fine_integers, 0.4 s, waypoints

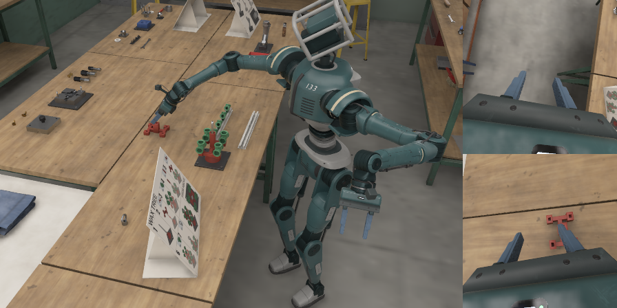R 590 -520 126, 54 -33 -77, -53 -85 -1, 70. L 342 644 335, 34 37 -86, 75 -66 1, 54. Base. Camera 1053 1305 1283, -35 -72 -60, -91 42 1
59023,-51974,12561,26947,-7818,9653,7000,34150,64432,33535,-25931,-11709,-7048,5435,0,0,0

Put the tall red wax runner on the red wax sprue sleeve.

56605,-57961,8226,26721,-9241,8652,4400,34164,64427,33532,-25933,-11709,-7050,5435,-1,-25,5
